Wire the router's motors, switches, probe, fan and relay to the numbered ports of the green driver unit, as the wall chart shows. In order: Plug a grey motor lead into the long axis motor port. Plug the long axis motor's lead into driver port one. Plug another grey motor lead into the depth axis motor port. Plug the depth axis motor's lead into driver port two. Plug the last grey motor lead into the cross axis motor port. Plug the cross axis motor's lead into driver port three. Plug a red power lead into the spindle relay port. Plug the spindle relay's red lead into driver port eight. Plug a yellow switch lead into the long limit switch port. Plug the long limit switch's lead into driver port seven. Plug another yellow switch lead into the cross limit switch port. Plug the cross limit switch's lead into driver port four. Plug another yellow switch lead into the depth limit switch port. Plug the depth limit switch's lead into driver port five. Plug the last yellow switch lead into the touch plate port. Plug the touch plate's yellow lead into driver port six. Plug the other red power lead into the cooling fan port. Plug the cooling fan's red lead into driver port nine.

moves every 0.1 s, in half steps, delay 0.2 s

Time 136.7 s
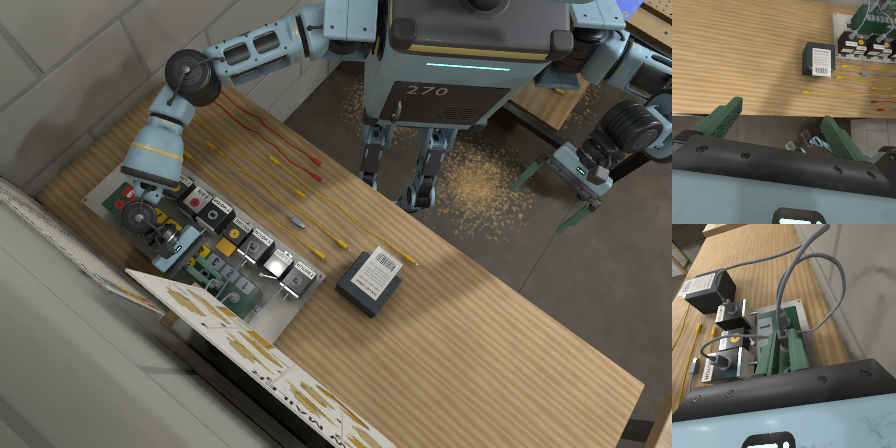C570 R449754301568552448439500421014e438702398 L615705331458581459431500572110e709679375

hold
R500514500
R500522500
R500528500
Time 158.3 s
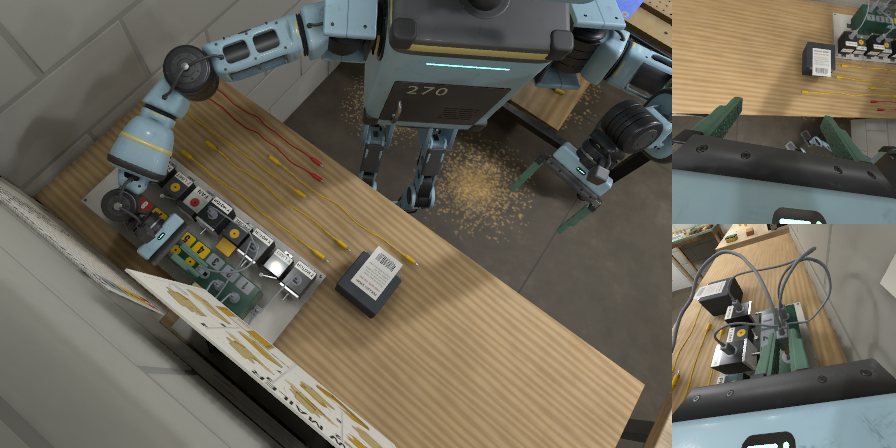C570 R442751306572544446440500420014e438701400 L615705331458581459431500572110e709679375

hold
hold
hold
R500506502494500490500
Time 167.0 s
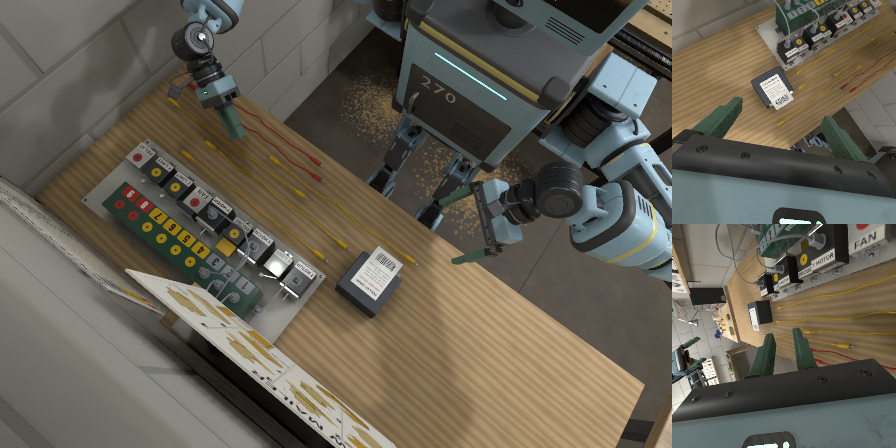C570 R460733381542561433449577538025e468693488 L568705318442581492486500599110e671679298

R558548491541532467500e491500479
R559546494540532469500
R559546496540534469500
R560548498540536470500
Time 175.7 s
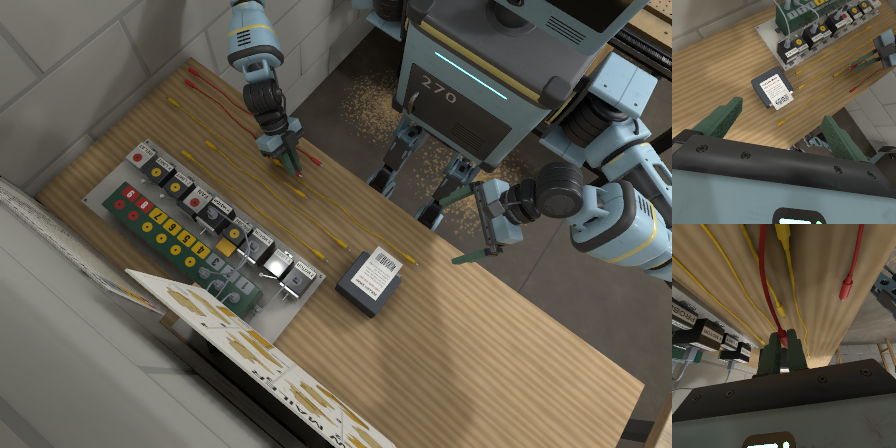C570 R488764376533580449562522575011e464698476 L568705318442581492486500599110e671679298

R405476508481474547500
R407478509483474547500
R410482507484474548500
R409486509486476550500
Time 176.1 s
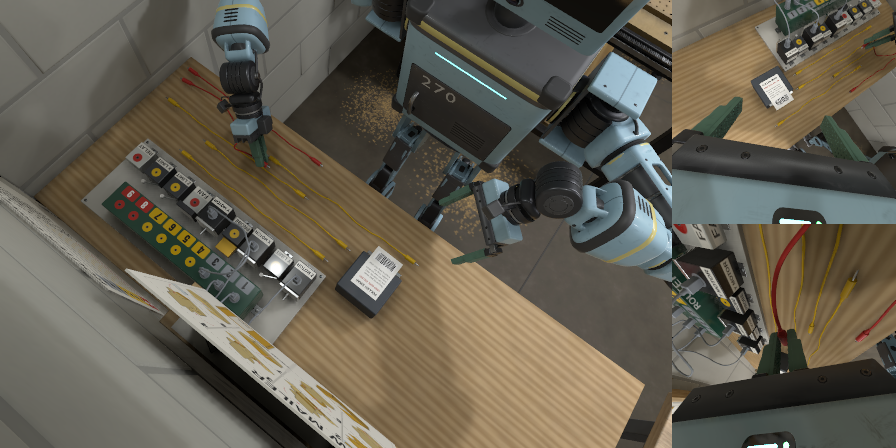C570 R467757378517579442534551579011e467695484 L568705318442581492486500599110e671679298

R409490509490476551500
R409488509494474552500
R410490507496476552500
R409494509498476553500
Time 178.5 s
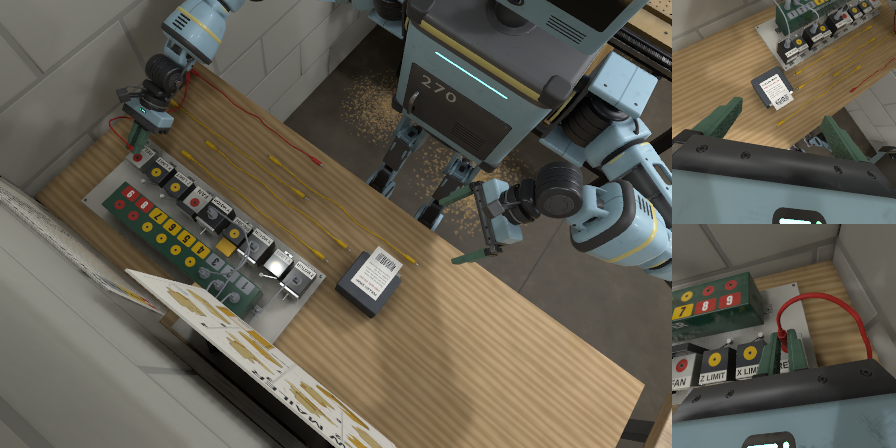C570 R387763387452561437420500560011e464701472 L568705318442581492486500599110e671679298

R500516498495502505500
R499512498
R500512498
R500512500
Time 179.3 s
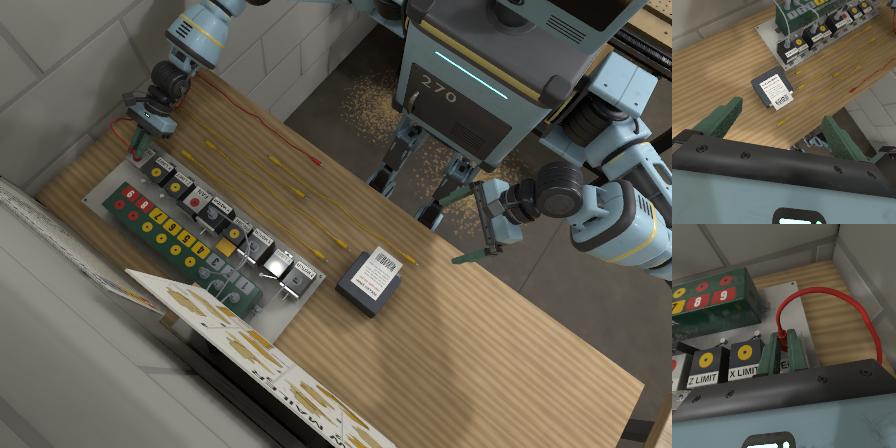C570 R386768386449557435421499561011e464704471 L568705318442581492486500599110e671679298

hold
R502516500
R502522499
R502524499
R502526499
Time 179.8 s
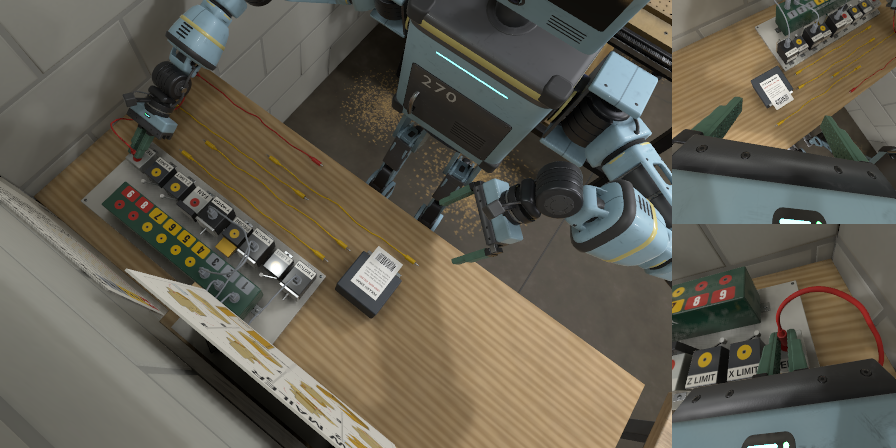C570 R386768386449557435421499561011e464704471 L569705318442581492486500599110e671679298

R502526499
R502518499503498497500
hold
hold
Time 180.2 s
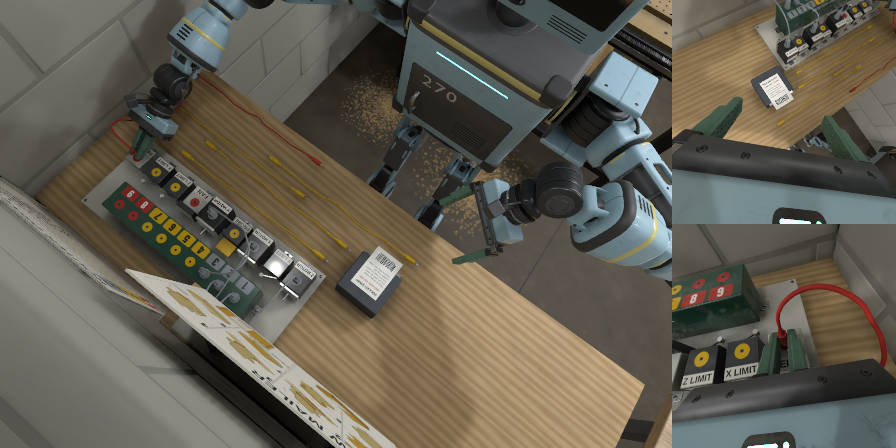C570 R386770386449556435421500562011e464705471 L569705318442581492486500599110e671679298

R502512500500500498500
R502510500500500500500
R502520500500498500500
R502530500
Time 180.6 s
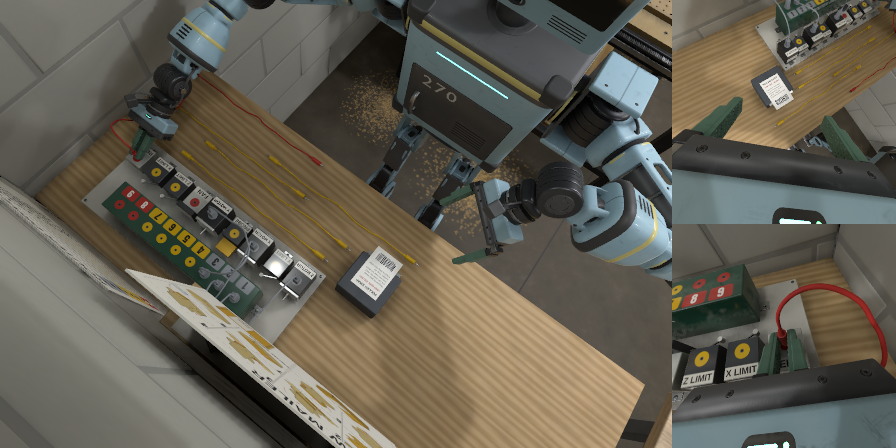C570 R386770386449555434421500561011e464706471 L569705318442581492486500599110e671679298

R502532500502500499500
hold
hold
hold
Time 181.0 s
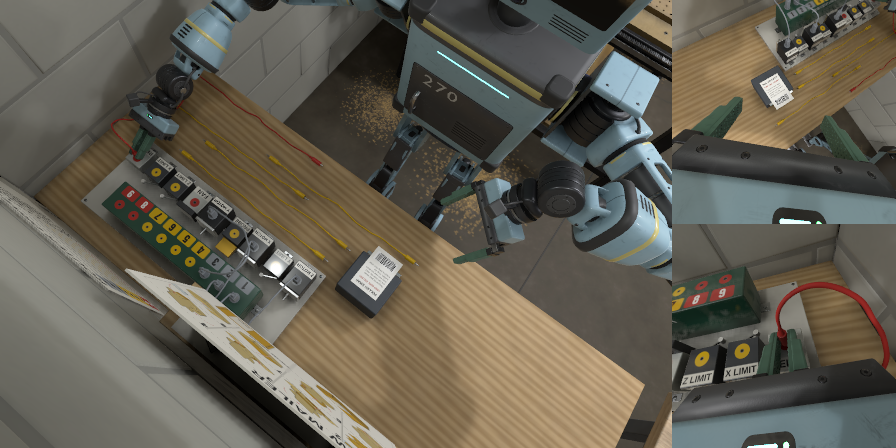C570 R386770387448553433421500561011e465708471 L569705318442581492486500599110e671679298

R502518500
R502506500507498496514
R502502500
hold
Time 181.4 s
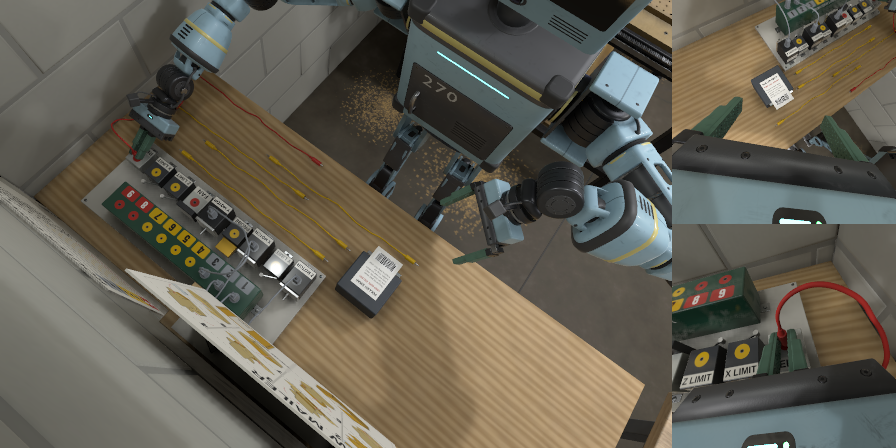C570 R386770387448553433421500562011e465707472 L569705318442581492486500599110e671679298

hold
R503498503
R508492510e497478512
R515480522e500464527
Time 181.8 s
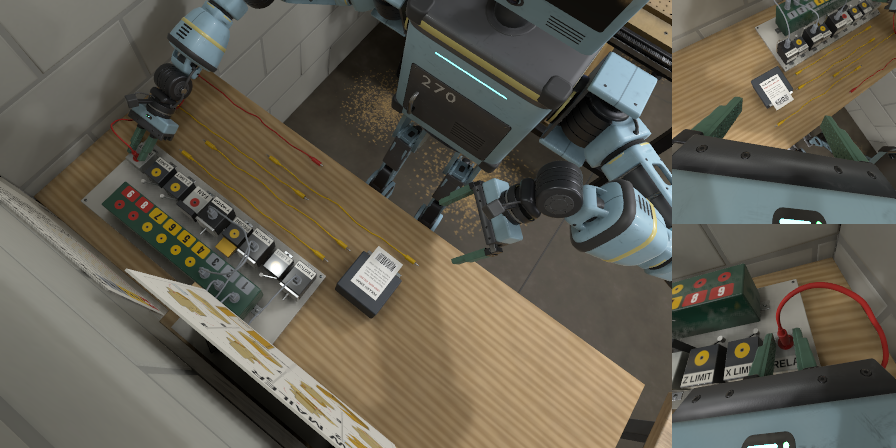C570 R387770387449555434421500561025e464706472 L568705318442581492486500599110e671679298

R523464532e506458543
R529448536
R531434534
R528408529
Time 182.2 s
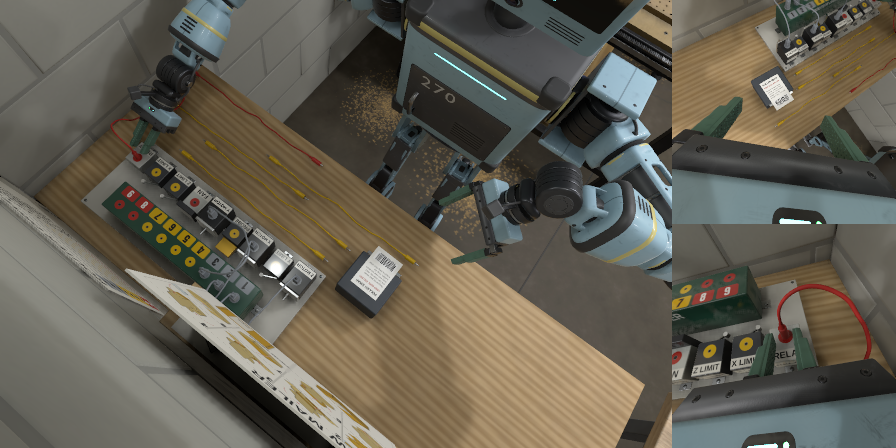C570 R389765391449555434421499561025e465699477 L568704318442581492486500599110e671679298

R520388527505500497500
R514386528515498495500
R507406532528496494500
R502434542543494492500
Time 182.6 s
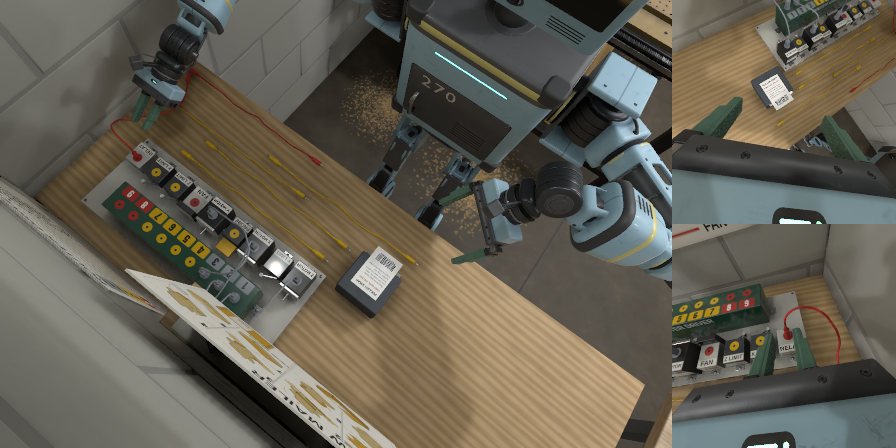C570 R395745398449556435421499561025e470692491 L568705318442581492486500599110e671679298

R502468552552492488500
R505500557555490484500
R509520564556488482500
R513530567556488482500
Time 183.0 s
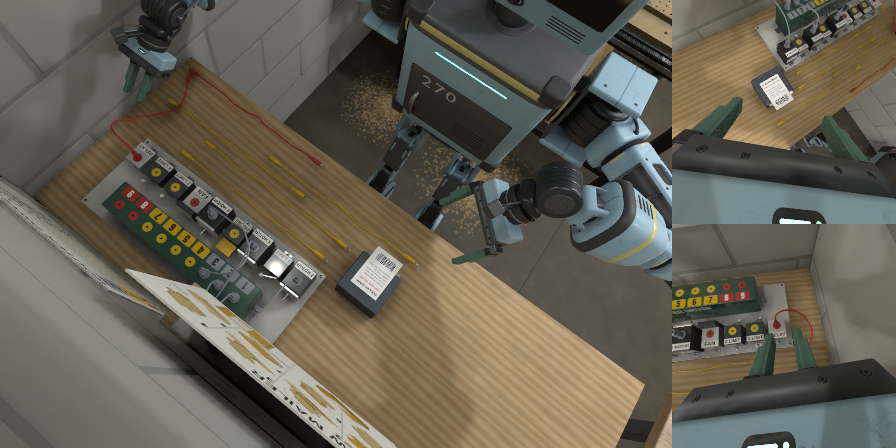C570 R396730408455576453418486556025e471689493 L568705318442581492486500599110e671679298

R516536572556488481500
R520544573557486479500
R521552577555486478500
R523560577553486476500e490500475
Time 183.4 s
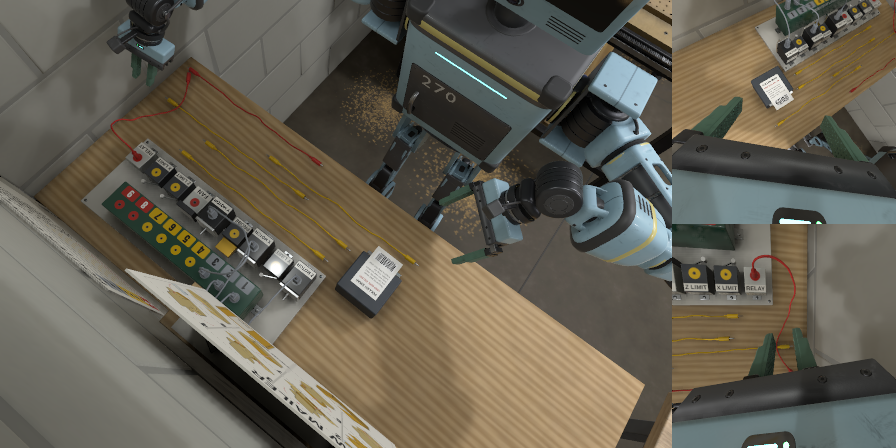C570 R398736422468594485412477541025e468689488 L568705318442581492486500599110e671679298

R525566578552486473500
R525568578552488471500
R527576576552490471500
R526574572550490471500
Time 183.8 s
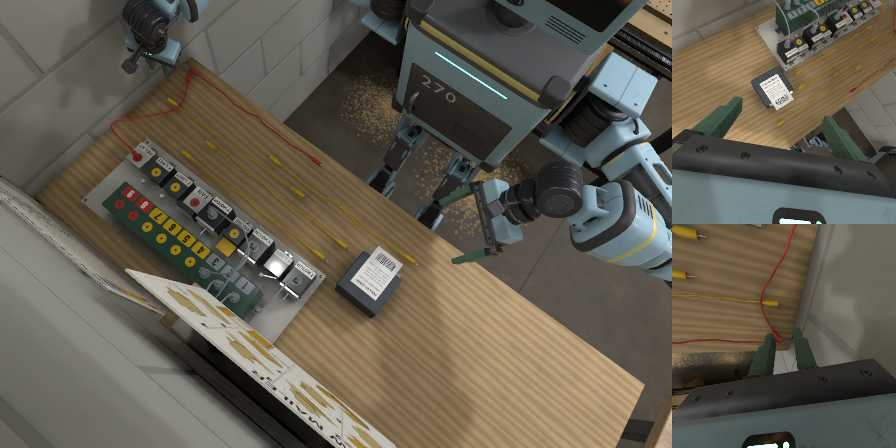C570 R403748439485597521405480522025e466689483 L568705318442581492486500599110e671679298

R524564563543492473500
R518546545532496479500
R510526525520498486500
R504510509
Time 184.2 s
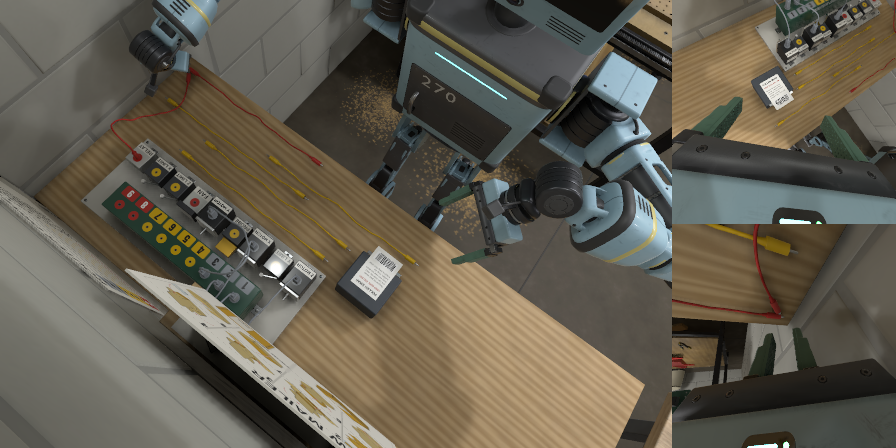C570 R408763454500586551401493511025e463695474 L568705318442581492486500599110e671679298

hold
hold
hold
R500508498500498500500
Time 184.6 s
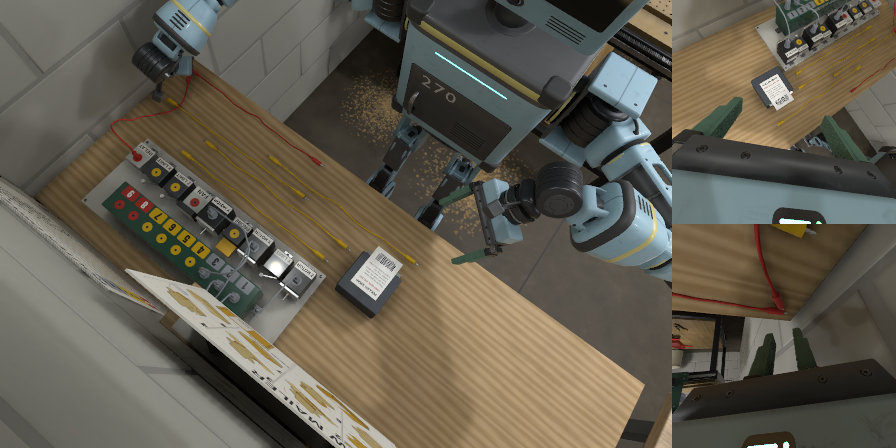C570 R410768458506579561400500509025e463697470 L568705318442581492486500599110e671679298

R500538498500484500500
R499566498500472500500
R498566500500478500500
R498550500
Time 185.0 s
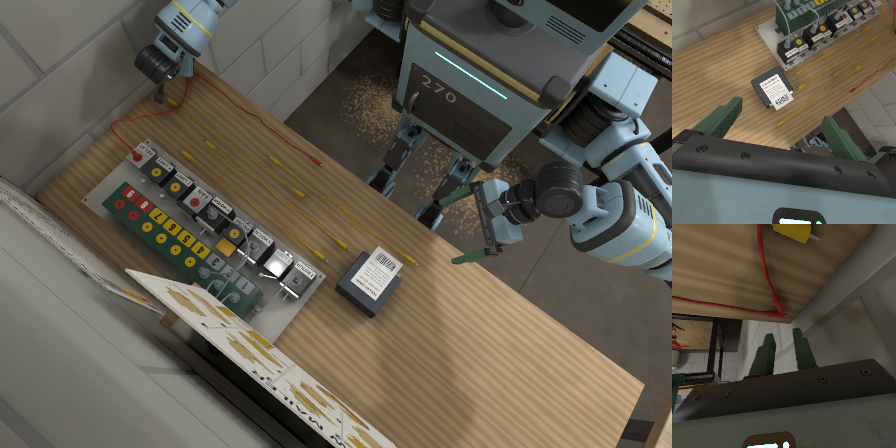C570 R410771458503579562400500504025e463698470 L568705318442581492486500599110e671679298

R498532500
R500520500
hold
hold
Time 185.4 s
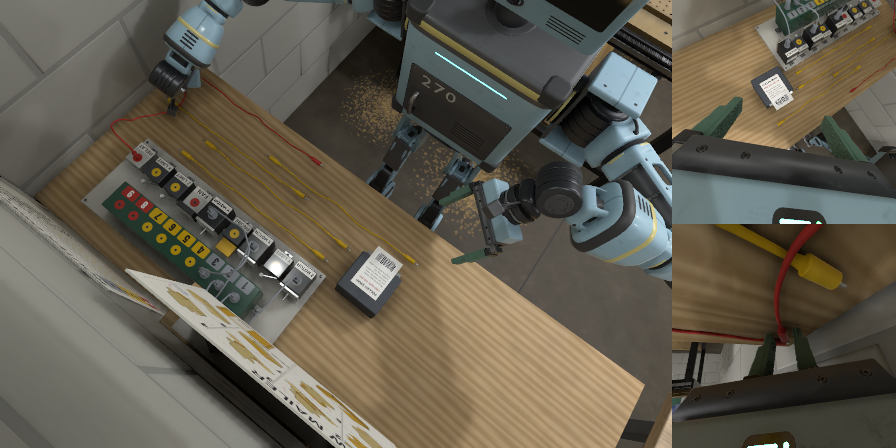C570 R410783458497579562400500495025e463702468 L568705318442581492486500599110e671679298

R502506500498498500475
hold
R500506502500500498500
hold
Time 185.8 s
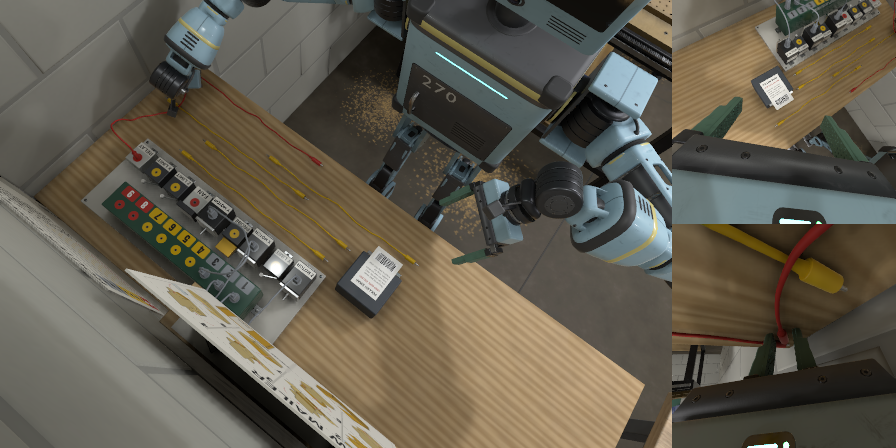C570 R410783458496579562400500494019e463702468 L568705318442581492486500599110e671679298

hold
hold
hold
R498490501
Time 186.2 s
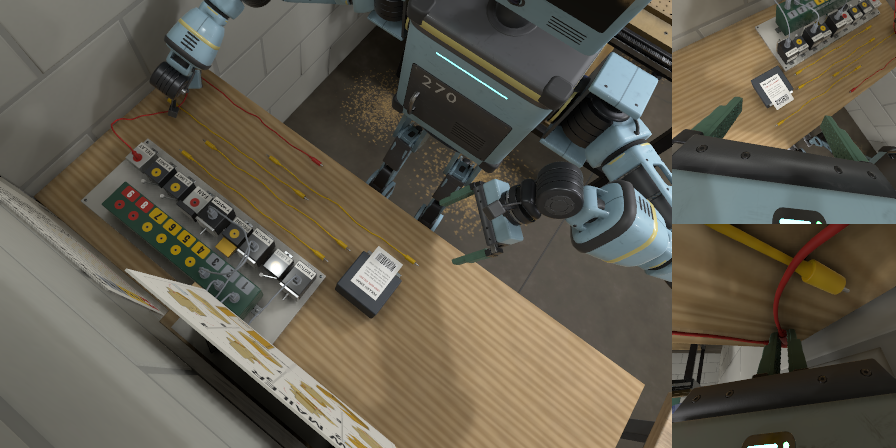C570 R410783458497578562400500494011e463702468 L569705318442581492486500599110e671679298

R498468500498500501500
R498434491492502506500
R497408477485502511500
R493400453477502517500
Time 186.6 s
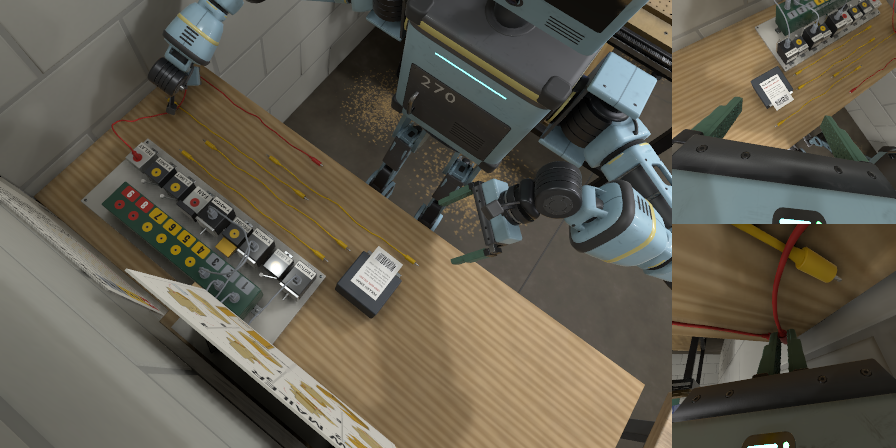C570 R409778458496579561400499494011e463701470 L568705318442581492486500599110e671679298

R488404431475502521500
R485410418470504522500
R484414412466506521500e500472502
R485418408464506520500
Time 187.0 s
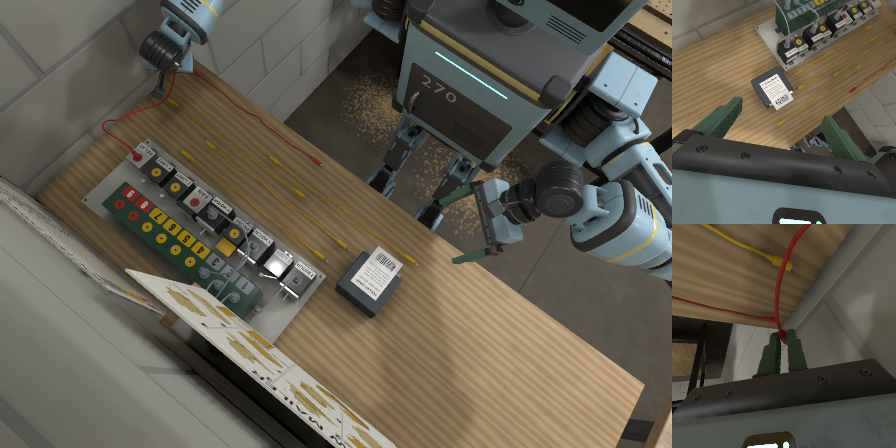C570 R408757446485588546401485497011e465693478 L568705318442581492486500599110e671679298

R486422404462506520500
R484426402458508519500
R483432399457510518500
R484438395457510516500
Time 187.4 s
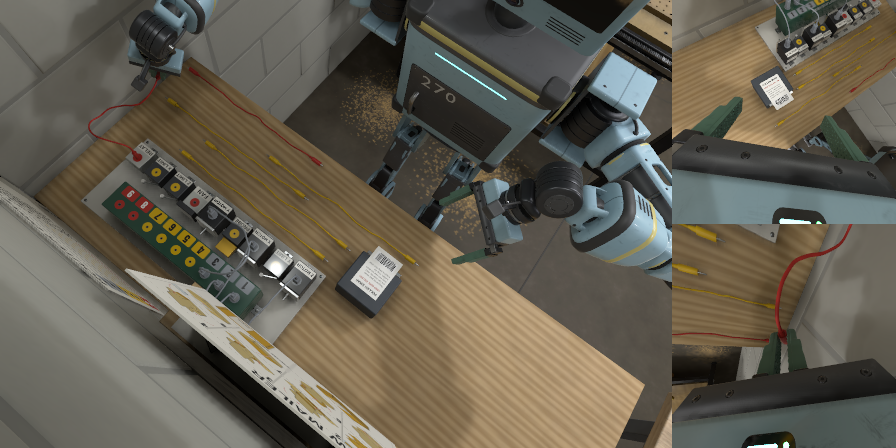C570 R404738425473594521405471509011e464688478 L568705318442581492486500599110e671679298

R485442390456510514500
R484450387454510512500
R484456385455510510500e493490461
R483464381455510508500e492492455
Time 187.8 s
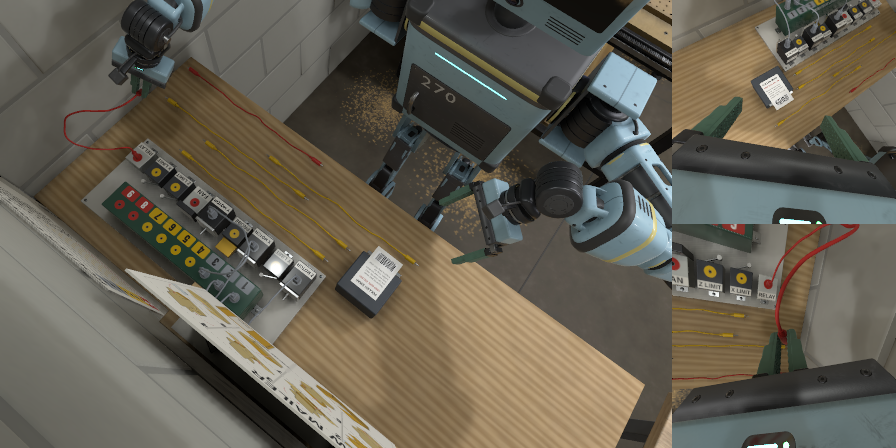C570 R401725402463593492410466527011e463686472 L568705318442581492486500599110e671679298

R484470377455510506500e492498447
R484484377456512504500e493506443
R483488375456512504500
R484508377458510502500
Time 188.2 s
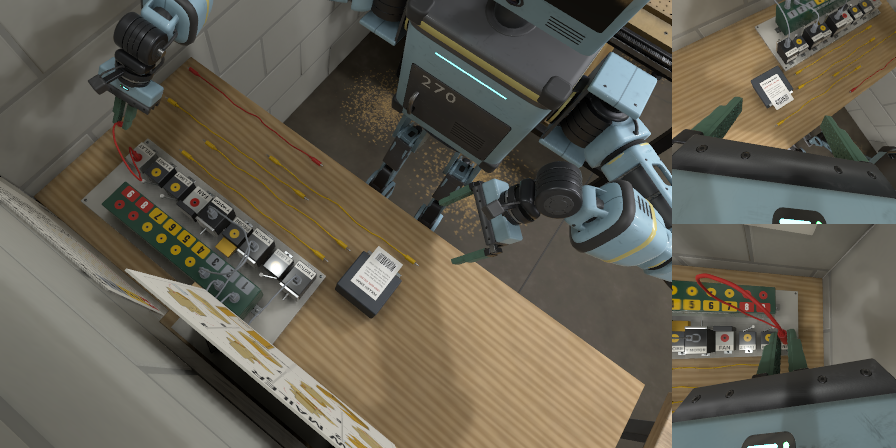C570 R398718379458585469414473543011e461684461 L568705318442581492486500599110e671680298

R485530381461508501500
R487564407463508499500
R491596436467508498500
R495610468477506501500
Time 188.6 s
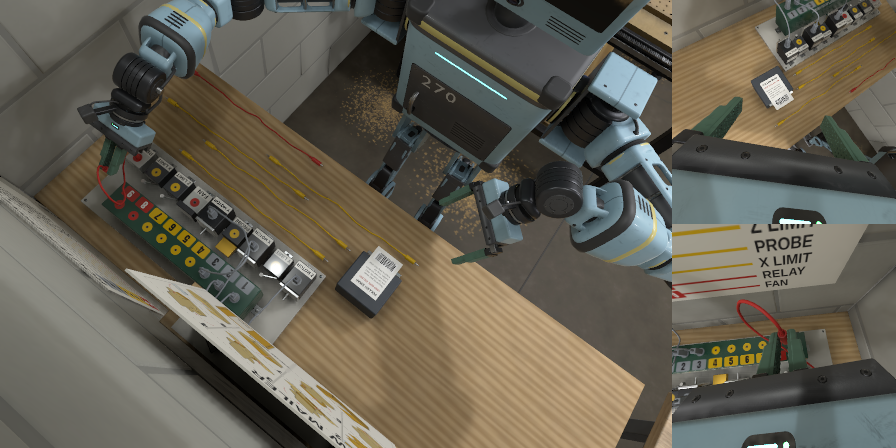C570 R395720349454570445418491557011e461688447 L568705318442581492486500599110e671679298

R498608489487502501500
R500592498
R500570500
R500548500
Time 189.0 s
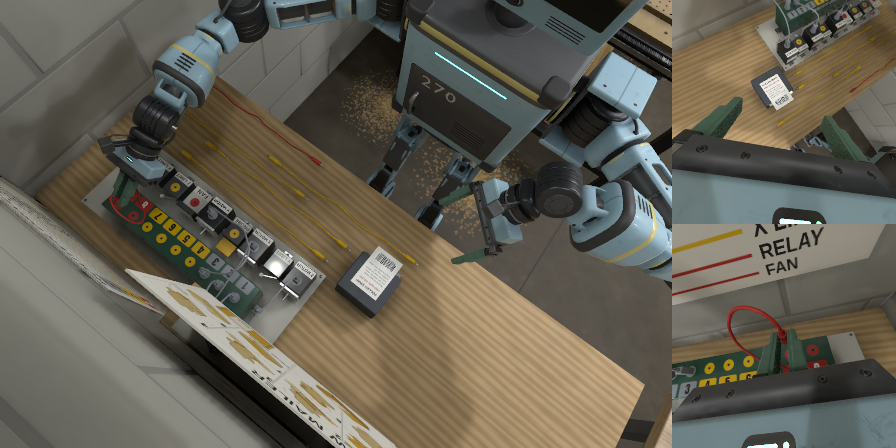C570 R394740343452561437421500561011e462700442 L568705318442581492486500599110e671679298

R500530502
R502514500
hold
hold
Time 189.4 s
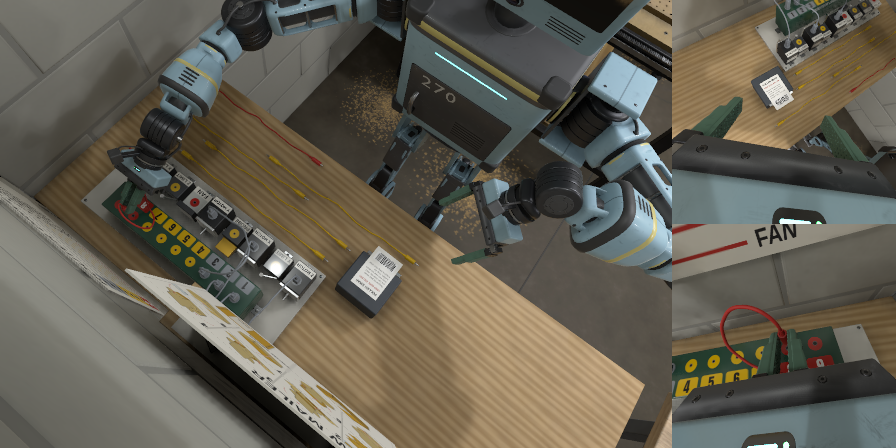C570 R394752343452561437420500561011e463705440 L568705318442581492486500599110e671679298

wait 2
R501508502500502498500
R503514503
R504516501
R502514500
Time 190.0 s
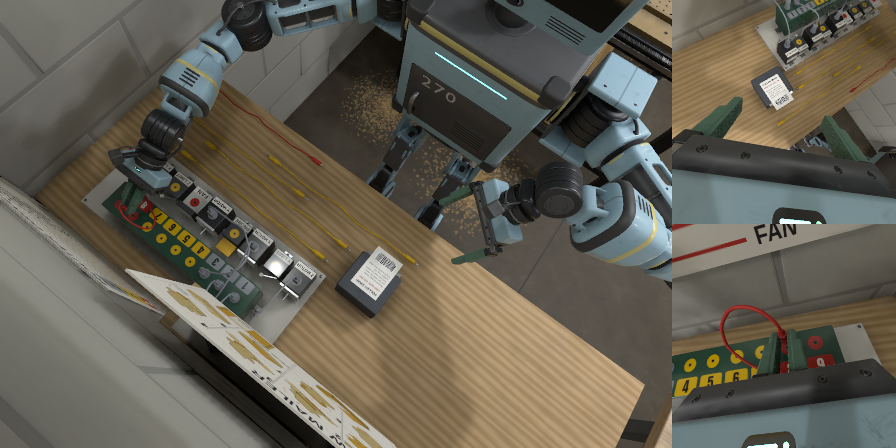C570 R394753343452562438421500561011e463705440 L568705318442581492486500599110e671679298

R500514500
R500512500
R500512502
R502512500
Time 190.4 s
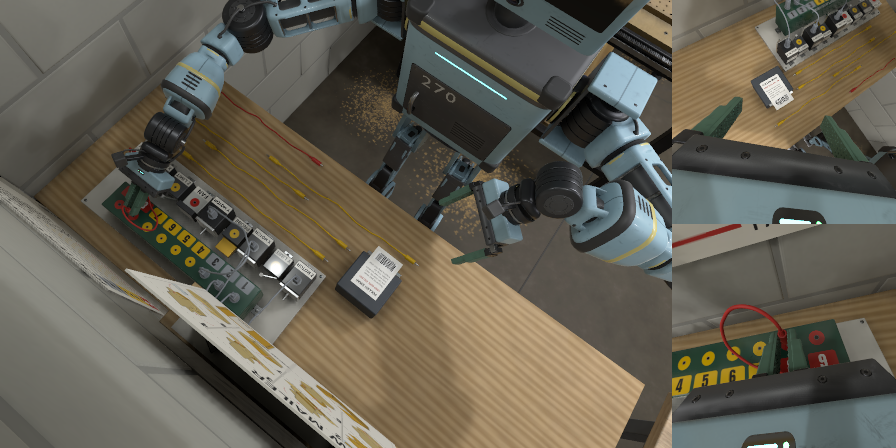C570 R395756343452562438421500561011e463707440 L568705318442581492486500599110e671679298

R502512500
hold
hold
R500514500
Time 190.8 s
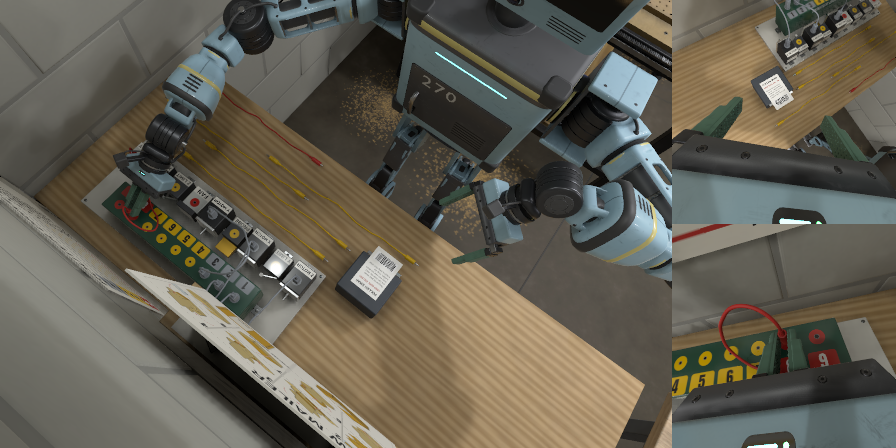C570 R395757343451561438421500561011e464708440 L568705318442581492486500599110e671679298

R500520500
R500530500e502504492
R500538500
R500538500
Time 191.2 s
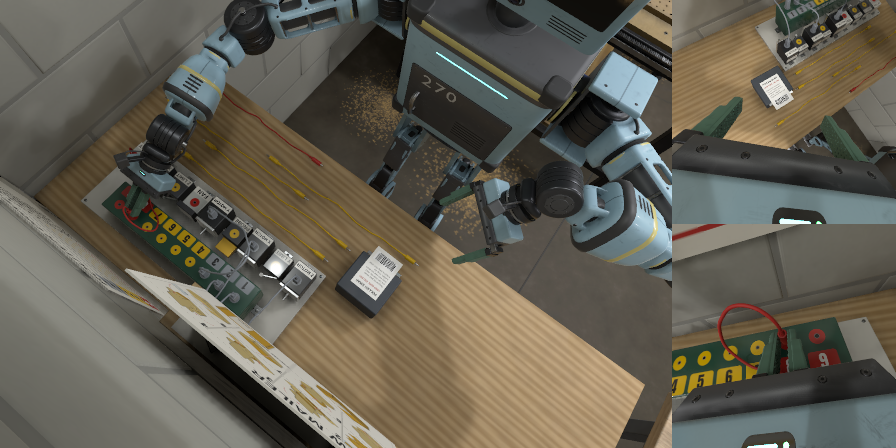C570 R395758343451561437421500561011e464708440 L569705318442581492486500599110e671679298

hold
hold
R502516500
R502506500507498496514
